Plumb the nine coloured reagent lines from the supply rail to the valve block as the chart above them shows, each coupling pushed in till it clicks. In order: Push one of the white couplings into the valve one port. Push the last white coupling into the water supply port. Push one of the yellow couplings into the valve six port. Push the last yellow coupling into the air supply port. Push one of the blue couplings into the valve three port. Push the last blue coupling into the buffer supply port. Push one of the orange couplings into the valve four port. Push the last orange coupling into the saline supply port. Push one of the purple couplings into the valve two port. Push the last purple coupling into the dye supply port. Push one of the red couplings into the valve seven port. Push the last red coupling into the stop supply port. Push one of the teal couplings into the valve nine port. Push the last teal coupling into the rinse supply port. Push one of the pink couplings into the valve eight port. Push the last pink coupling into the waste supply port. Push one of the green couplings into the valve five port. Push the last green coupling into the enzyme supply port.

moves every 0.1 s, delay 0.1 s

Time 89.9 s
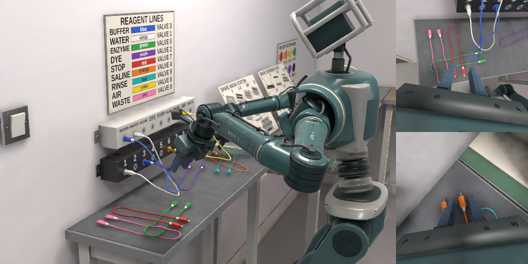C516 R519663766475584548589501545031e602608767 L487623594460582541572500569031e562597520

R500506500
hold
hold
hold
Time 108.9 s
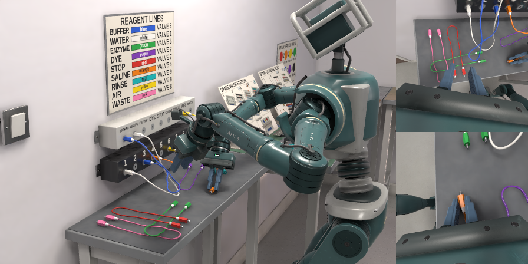C516 R514665659482584449405500533014e569600745 L487623594460582541572500569031e561598520

R497463503500508500500
R496455505500511499500e502471507
R494450507500514499500e502465506
R492449510500517500500
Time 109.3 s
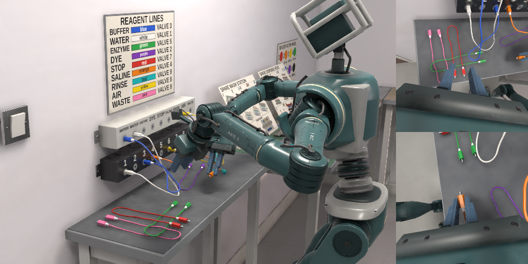C516 R513649660476584451410500544014e570591747 L487623594460582541572500569031e561597520

R490448511500520500500
R489448513500521500500
R488449514500523500500e506465500
R487451515499525500500e505464496
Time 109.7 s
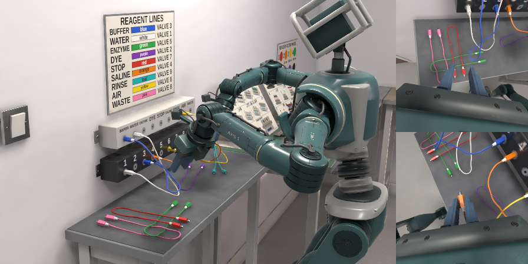C516 R509625665463584460427500568014e572576749 L487623594460582541572500569031e561597520

R486454516500526500500e504466493
R486458517500527500500e503469490
R486465517500527501500e502472488
R486471517500527501500
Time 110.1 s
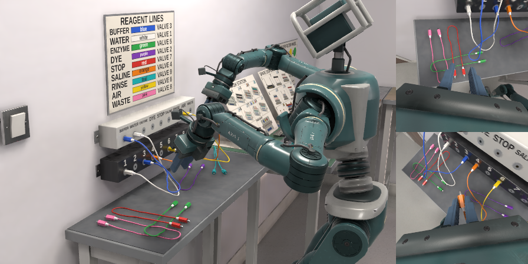C516 R502603673449584480464500593014e574558745 L487623594460582541572500569031e561597520

R486478518500528500500
R486485518500528500500
R486493518500528501500
R486500517500527501500e493490481
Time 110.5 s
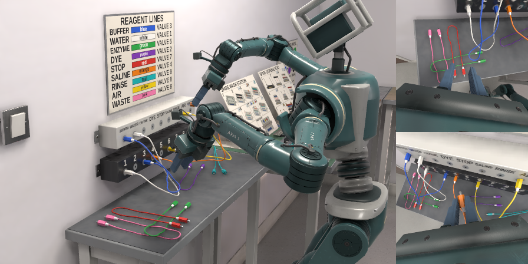C516 R497594680445584500501500600014e573552740 L487623594460582541572500569031e561597520

R487509516501523500500
R488519514501519500500
R488527512500513500500
R488531509500508500500
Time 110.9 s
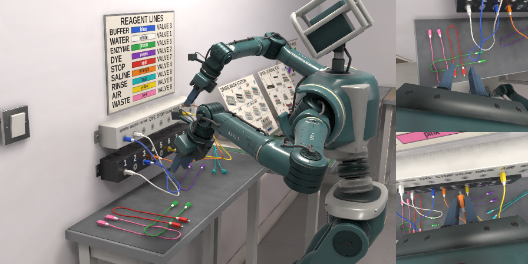C516 R491598687449583521537499593014e569551732 L487623594460582541572500569031e561598520

R488529507
R489524505
R492517505
R494510503
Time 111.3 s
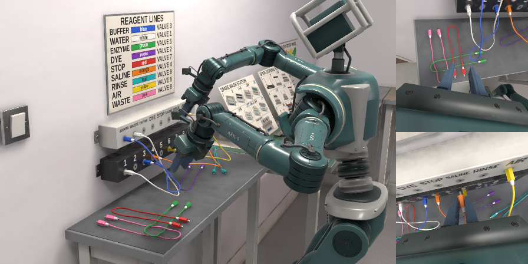C516 R485611691450583525544499590014e565558731 L487623594460582541572500569031e561598520

Re500499499
R499501500
hold
hold
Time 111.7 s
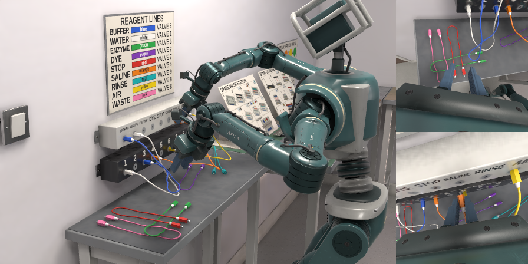C516 R484613691450583524543499590014e564559731 L487623594460582541572500569031e561597520

hold
hold
hold
R498499503
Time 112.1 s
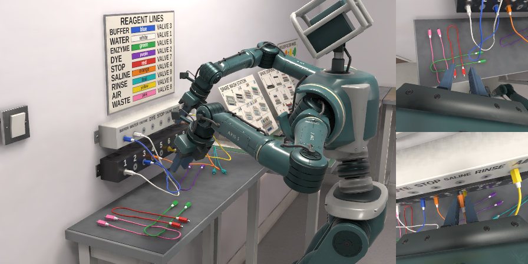C516 R484614691450583524543499590014e564559731 L487623594460582541572500569031e561597520

R495499506500501500500
R492499506
R491500506
R492500505500500501500
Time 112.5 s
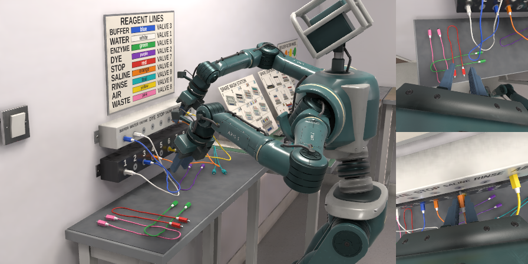C516 R481613694451583525544499590014e564559731 L487623594460582541572500569031e561597520

R493500504
R493500504
R491500505
R490500506
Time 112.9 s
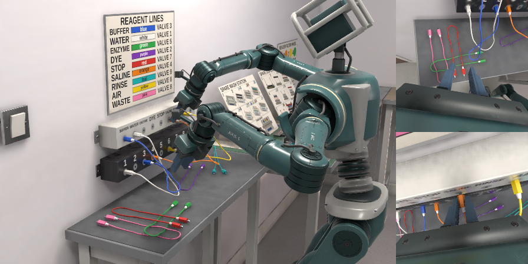C516 R479613695451583524544500590014e563560730 L488623594460582541572500569031e561597520

R489500506
hold
hold
hold
R498500502
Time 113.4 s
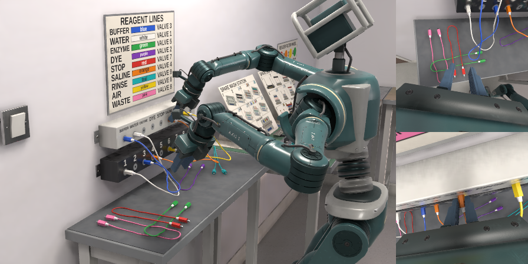C516 R478613695451584524544500590014e562561729 L488623594460582541572500569031e561597520

R501500500
R502500500
hold
hold
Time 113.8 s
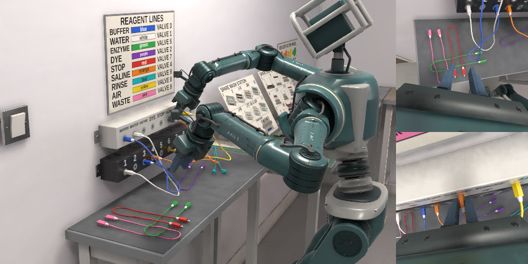C516 R478613695450583525544500590014e563561730 L487623594460582541572500569031e561597520

R500500500500500500500
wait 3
R501500500500500500521
hold
hold
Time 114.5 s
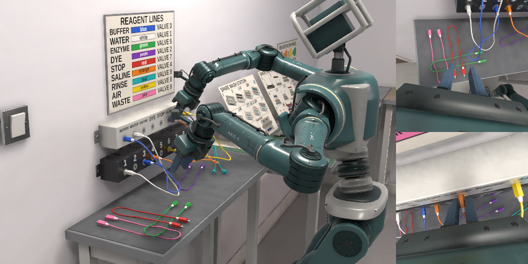C516 R478613695449583524544500590015e563561730 L487623594460582541572500569031e561597520

hold
hold
hold
R501499500
R503496499
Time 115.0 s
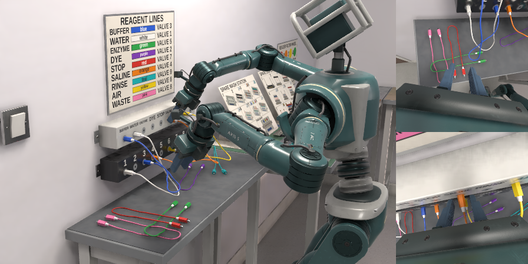C516 R478613695450583525544500590035e563561731 L487623594460582541572500569031e561597520

R506493497
R511489494
R517487492500500499500
R524487492500497499500
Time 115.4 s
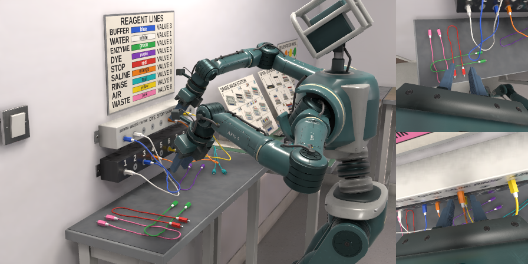C516 R481610694449583525544500590035e564559731 L487623594460582541572500569031e561597520

R530491493500493500500
R535498498500487500500e521492526
R537507504500482499500
R537516510499477499500
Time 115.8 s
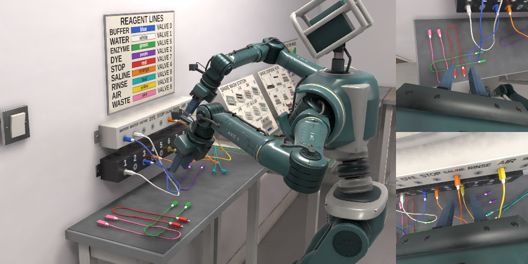C516 R494606691447583519533500594035e571555739 L487623594460582541572500569031e561597520

R534520514499473499500
R530522518500472499500
R527522520500472499500
R523522522500472499500e541521531
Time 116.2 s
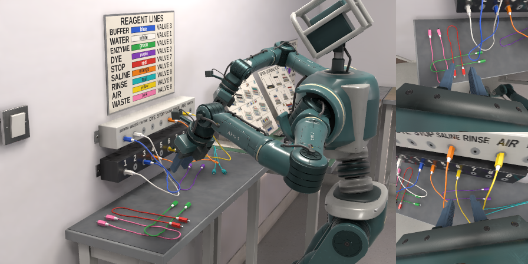C516 R509614698444583498495500600035e586562758 L487623594460582541572500569031e561597520

R518522524500472499500
R514522526500472499500
R510522528500472499500
R506521531501472500500
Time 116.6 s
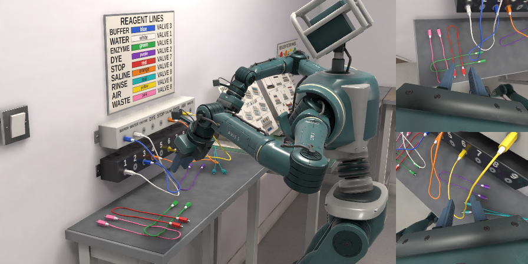C516 R517624708452584474454501589035e602572769 L487623594460582541572500569031e561598520

R502522532501472500500
R498524532501473500500
R495527529501477500500
R492530522500482500500
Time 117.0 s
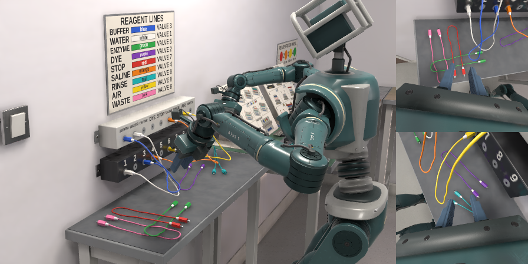C516 R518634722467584457422501562035e607582772 L487623594460582541572500569031e561598520

R488533513500487500500
R484532502501493500500e480511492
R483527493
R483519487
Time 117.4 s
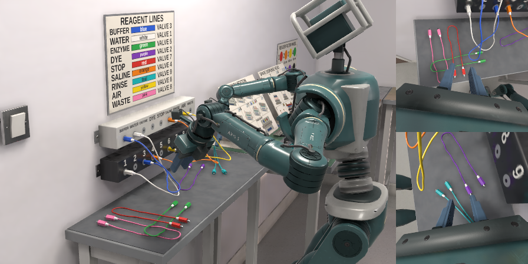C516 R512649728476584451411501545035e597591768 L487623594460582541572500569031e561598520

R486512485
R490505488
R493502492
hold
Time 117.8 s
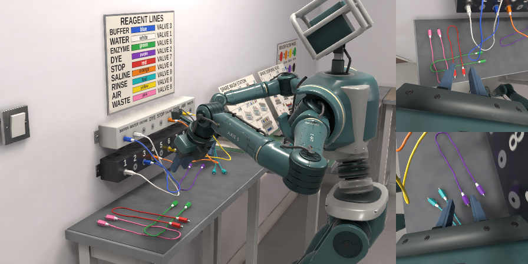C516 R507654723476584451411501545035e592592766 L487623594460582541572500569031e561598520

hold
hold
R499507500
R497516499500501501500
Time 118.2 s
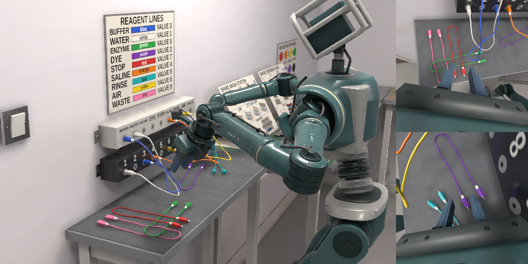C516 R506654722476584451411501545035e591593765 L487623594460582541572500569031e561598520

R497523499
R498524500
R499519500
R499512500
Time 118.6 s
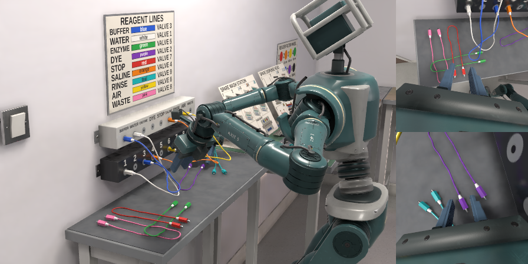C516 R505663721475584451411500546035e590598764 L487623594460582541572500569031e561598520

R500506500
hold
R500500500
Re500495500
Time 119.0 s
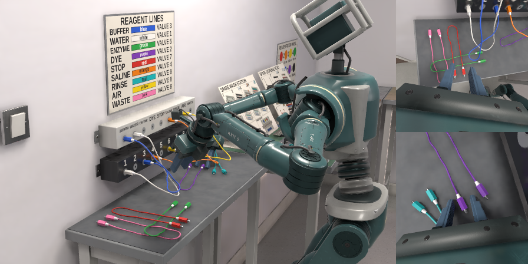C516 R505666721475584451411500546035e589600763 L487623594460582541572500569031e561598520

hold
hold
R500501500500500500465
hold
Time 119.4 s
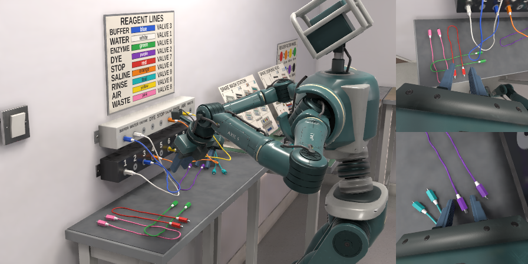C516 R505666721475584452411500546035e589598763 L487623594460582541572500569031e561598520

hold
hold
hold
hold
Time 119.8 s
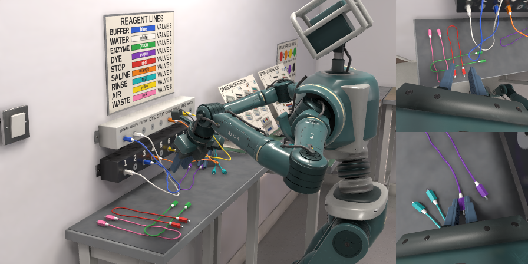C516 R505666721475584452411500546012e589598763 L487623594460582541572500569031e561598520

hold
hold
R503499499
R506497497
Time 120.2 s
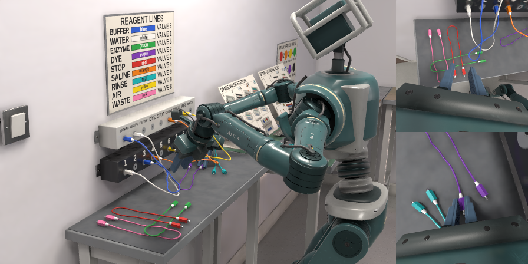C516 R505666721475584452411500546012e589598763 L487623594460582541572500569031e561598520

R511495495500499500500
R515493494500497500500
R520491497500493500500
R525491502500488500500
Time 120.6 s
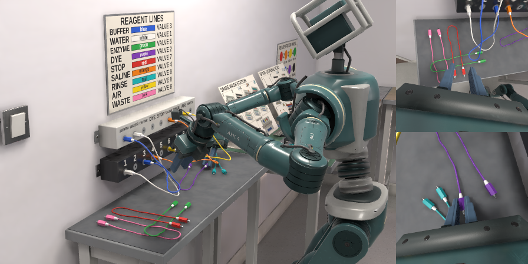C516 R510664719476584451410500543012e593597765 L487623594460582541572500569031e561598520

R528492508500482500500
R530494513500478499500
R531497517500475499500e510498504
R532500520500473499500e507497503
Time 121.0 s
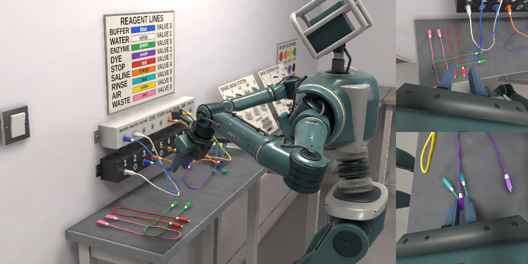C516 R523661723491584446401499515012e599596768 L487623594460582541572500569031e561598520

R530504520500474499500e503500501
R526507517500477499500e502502500
R520509513500482500500
R515510509500488500500
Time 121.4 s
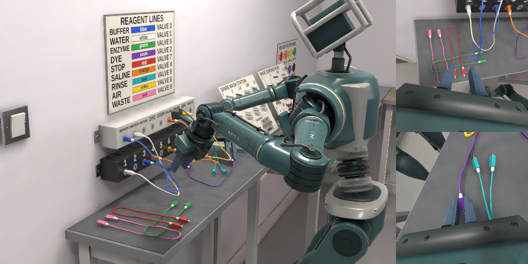C516 R535662732512584447402500478012e601596769 L487623594460582541572500569031e562597520

R508508505500494500500
R502505502500498500500
R500503500
R500501500
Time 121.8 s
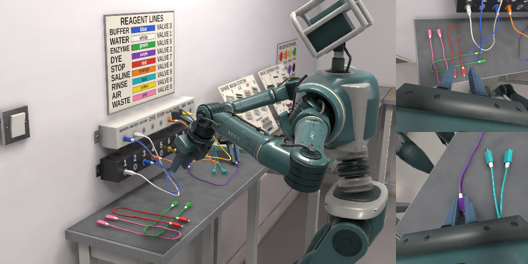C516 R538666734516584448405500470012e602598769 L487623594460582541572500569031e562597520

hold
hold
R500500500500500500518
hold
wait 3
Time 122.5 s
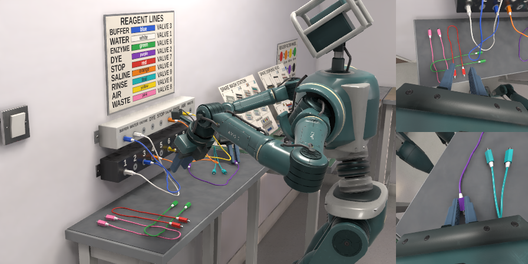C516 R538666734516584448405500470014e601598769 L487623594460582541572500569031e562597520

hold
hold
hold
R500496500
R500490500
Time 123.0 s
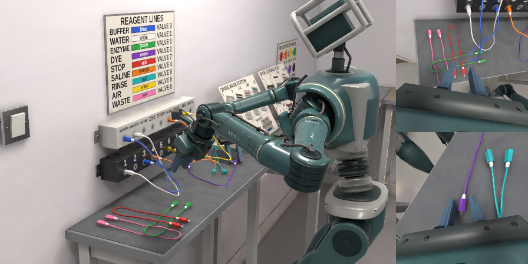C516 R538666734516584448405500470030e601598769 L487623594460582541572500569031e562597520

R500483500
R499478500
R499477500500499500500
R500481500
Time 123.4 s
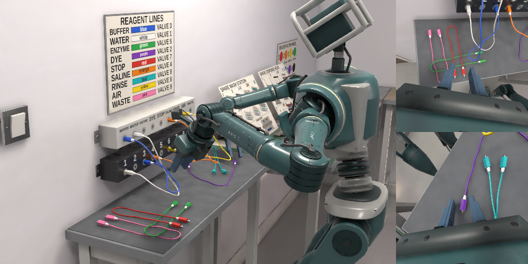C516 R538658734516584448405500470030e603594770 L487623594460582541572500569031e562597520

R500488500
R500495500
Re498497500
hold
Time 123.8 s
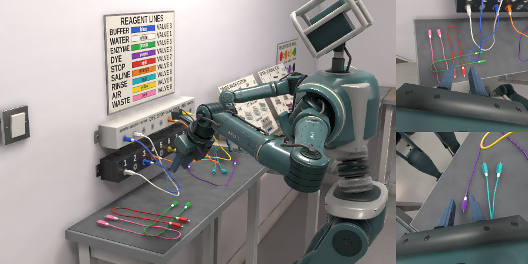C516 R538653734517584448405500469030e603593770 L487623594460582541572500569031e562597520

hold
hold
R502498502501503500500 L502500506500502500500
R505496504503507499500 L505500515501503499500
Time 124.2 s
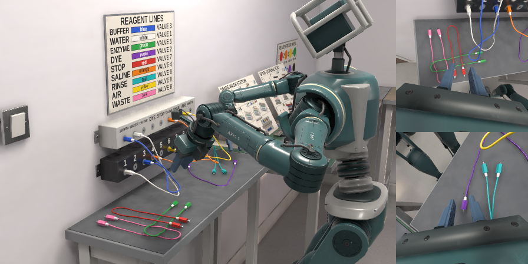C516 R538653734517584448405500469030e603592770 L487623594460582541572500569031e561597520

R508492507505511499500 L510500526501505498500
R510488510507516498500 L513501535501508498500
R513485514508521498500 L517501544502511497500
R515484515508523498500 L519501551502512496500
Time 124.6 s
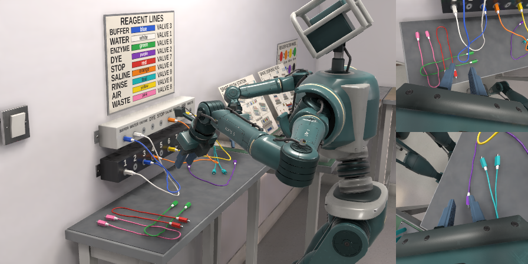C516 R541649737510587452401503486030e610589773 L491623605466582545578498563031e555593521

R516484516508525499500e535487505 L520502553501512496500
R516484517508526500500e536487502 L519503553501511496500
R516484516506526500500 L519504552501510497500
R516485516505526500500 L519504552501510499500e459477532
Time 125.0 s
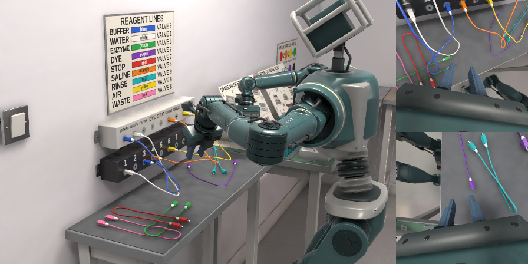C516 R548642744494593463403504525030e626584775 L500624628480583552587491548031e537583529

R516485517504526502500 L519504552501509501500e460475539
R516486516503526503500 L519505551502508503500e464479541
R516487516502526503500 L518507551503507504500e467483544
R516487516501526504500 L517507551504505505500
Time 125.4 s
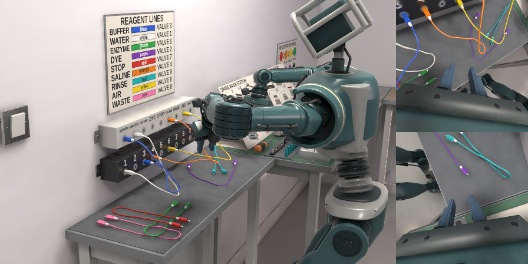C516 R556636752479594475421499561030e642583774 L508627652486582555593492535031e519573546

R516487516500526505500 L518508551505505506500
R516488516499526505500 L519508551505506506500
R516489516498526506500 L518508552506506505500
R516489517498525508500 L517510552506506504500e485509556
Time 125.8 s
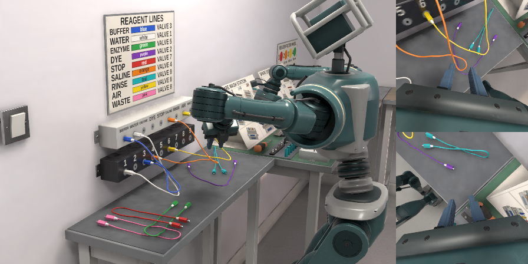C516 R563630759464592487452494588030e658585770 L517630674485578561596497526031e507571569

R516489517497525509500 L518511551504507503500
R516490516496524509500 L517511551503508502500
R514492514495521508500 L516512552503508502500
R511494512496517507500 L516512551503508501500e502511549
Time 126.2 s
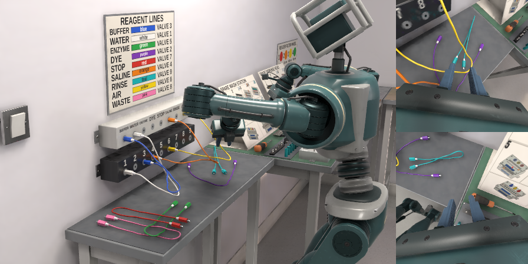C516 R570625766450586500490495599030e672588762 L526635697490573568599499515031e501575593

R508496509497512505500 L516513551503508501500e506511549
R505497505498508503500e508505493 L516514550503508501500e509513546
R503499502 L515516547503508500500e511516542
L513519542502507500500e512516536
